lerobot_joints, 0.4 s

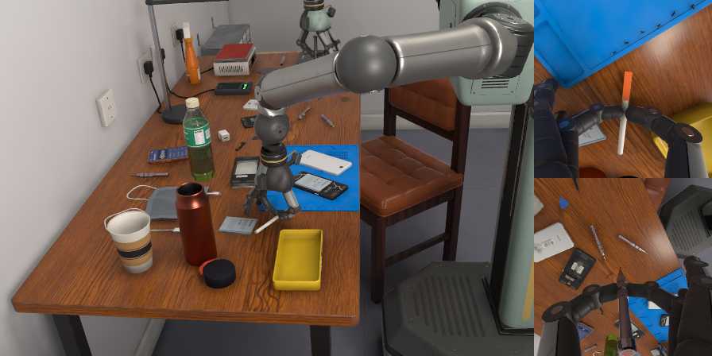R joints 137 50 -128 117 -78 26 0, 466 -294 214, -1 0 -100, -86 51 0, 5, tips 0 -13 129, 23 81 144, 0 10 131, -23 81 144. L joints 104 43 -122 98 -66 6 109, 539 278 20, 1 0 -100, -82 57 -1, 1, tips 0 12 129, 23 -84 142, 0 -7 131, -23 -81 144. Torso joints 630. Base. Camera 374 1397 770, 14 -86 -49, -99 -12 -8
{"right_j1.pos": 136.9, "right_j2.pos": 50.1, "right_j3.pos": -127.7, "right_j4.pos": 116.8, "right_j5.pos": -78.0, "right_j6.pos": 25.5, "right_j7.pos": 0.0, "right_grip.pos": 4, "right_thumb_x.pos": 0.0, "right_thumb_y.pos": -13.0, "right_thumb_z.pos": 129.0, "right_index_x.pos": 23.0, "right_index_y.pos": 81.0, "right_index_z.pos": 144.3, "right_middle_x.pos": 0.0, "right_middle_y.pos": 9.7, "right_middle_z.pos": 130.6, "right_ring_x.pos": -23.0, "right_ring_y.pos": 81.0, "right_ring_z.pos": 144.3, "left_j1.pos": 103.6, "left_j2.pos": 43.0, "left_j3.pos": -122.4, "left_j4.pos": 98.2, "left_j5.pos": -65.5, "left_j6.pos": 5.9, "left_j7.pos": 109.0, "left_grip.pos": 1, "left_thumb_x.pos": 0.0, "left_thumb_y.pos": 11.9, "left_thumb_z.pos": 129.0, "left_index_x.pos": 23.0, "left_index_y.pos": -84.1, "left_index_z.pos": 141.9, "left_middle_x.pos": 0.0, "left_middle_y.pos": -7.3, "left_middle_z.pos": 130.8, "left_ring_x.pos": -23.0, "left_ring_y.pos": -80.9, "left_ring_z.pos": 143.7, "t1.pos": 630.0, "forward.pos": 0.0, "left.pos": 0.0, "turn_left.pos": 0.0}

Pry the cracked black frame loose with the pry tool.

{"right_j1.pos": 136.8, "right_j2.pos": 50.1, "right_j3.pos": -127.7, "right_j4.pos": 116.8, "right_j5.pos": -78.0, "right_j6.pos": 25.5, "right_j7.pos": 0.0, "right_grip.pos": 0, "right_thumb_x.pos": 0.0, "right_thumb_y.pos": 8.1, "right_thumb_z.pos": 111.9, "right_index_x.pos": 23.0, "right_index_y.pos": 81.5, "right_index_z.pos": 143.9, "right_middle_x.pos": 0.0, "right_middle_y.pos": -23.2, "right_middle_z.pos": 97.7, "right_ring_x.pos": -23.0, "right_ring_y.pos": 81.5, "right_ring_z.pos": 143.9, "left_j1.pos": 104.2, "left_j2.pos": 43.0, "left_j3.pos": -122.3, "left_j4.pos": 98.3, "left_j5.pos": -66.1, "left_j6.pos": 6.4, "left_j7.pos": 109.1, "left_grip.pos": 0, "left_thumb_x.pos": 0.0, "left_thumb_y.pos": 4.1, "left_thumb_z.pos": 123.9, "left_index_x.pos": 23.0, "left_index_y.pos": -78.1, "left_index_z.pos": 144.9, "left_middle_x.pos": 0.0, "left_middle_y.pos": 4.8, "left_middle_z.pos": 122.7, "left_ring_x.pos": -23.0, "left_ring_y.pos": -78.2, "left_ring_z.pos": 144.4, "t1.pos": 629.6, "forward.pos": -0.1, "left.pos": 0.0, "turn_left.pos": 0.0}
